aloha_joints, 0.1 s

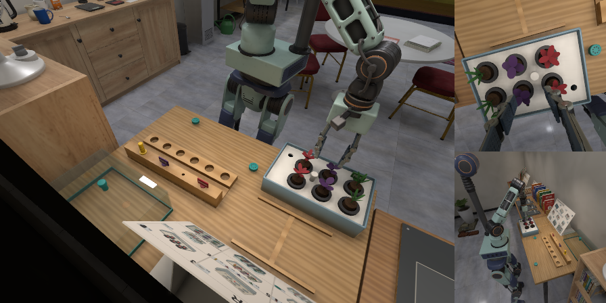R joints -32 46 41 99 -38 49 81, 271 454 164, 0 1 -100, 16 -99 -1, 56. Torso joints 443. Camera 812 505 644, -53 -43 -73, -65 76 3
[-0.567, 0.795, 0.709, 1.736, -0.657, 0.850, 1.415, 0.41, 0.443]

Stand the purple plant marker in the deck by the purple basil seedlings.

[-0.456, 0.755, 0.706, 1.810, -0.647, 0.817, 1.330, 0.41, 0.443]
